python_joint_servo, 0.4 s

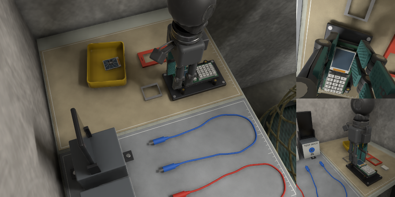R joints 120 -11 17 103 -27 -19 26, 673 14 52, 0 1 -100, 31 -95 -1, 33. Torso joints 716. Base. Camera 747 419 656, 1 -49 -87, -100 0 -1
arm.servo_j([2.098, -0.200, 0.292, 1.795, -0.476, -0.326, 0.454])
arm.gripper.move(0.033)
torso.move(0.716)
base.move(0.000, 0.000, 0.000)

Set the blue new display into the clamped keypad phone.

arm.servo_j([2.090, -0.203, 0.288, 1.791, -0.476, -0.321, 0.454])
arm.gripper.move(0.027)
